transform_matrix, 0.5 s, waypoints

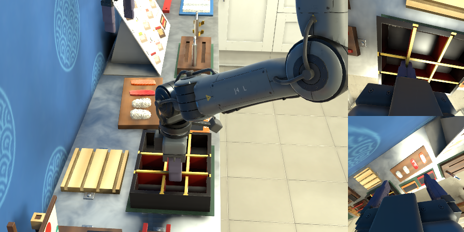R 536 -76 269, 0 0 -100, 0 -100 0, 94. L 243 209 48, 0 0 -100, 34 -94 0, 5. Base. Camera -104 996 784, 34 -76 -56, -91 -41 0
right matrix: 1.000 0.000 0.001 0.536 0.000 -1.000 0.000 -0.076 0.001 0.000 -1.000 0.269; gripper: 0.094
left matrix: 0.940 0.342 -0.002 0.243 0.342 -0.940 -0.002 0.209 -0.003 0.001 -1.000 0.048; gripper: 0.005
base: 0.000 0.000 0.000

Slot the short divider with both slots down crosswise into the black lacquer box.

right matrix: 1.000 0.000 0.000 0.536 0.000 -1.000 0.000 -0.076 0.000 0.000 -1.000 0.269
left matrix: 0.940 0.342 -0.001 0.243 0.342 -0.940 -0.002 0.209 -0.002 0.002 -1.000 0.038; gripper: 0.024
